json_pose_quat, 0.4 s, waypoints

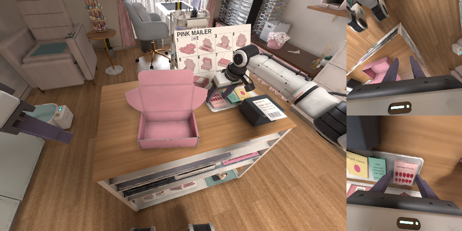R 663 -246 728, 30 8 -95, -27 96 0, 83. L 344 259 911, 30 -8 -95, 26 97 0, 40. Base. Head -3 48. Camera 149 -4 1182, 67 -4 -74, -5 -100 0
{"right": {"position": [0.663, -0.246, 0.728], "rotation": [0.155, -0.132, 0.979, 0.020], "gripper": 0.083}, "left": {"position": [0.344, 0.259, 0.911], "rotation": [0.155, 0.129, 0.979, -0.021], "gripper": 0.040}, "base": [0.000, 0.000, 0.000], "head": [-0.053, 0.838]}

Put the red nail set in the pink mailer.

{"right": {"rotation": [0.155, -0.137, 0.978, 0.021], "gripper": 0.080}}
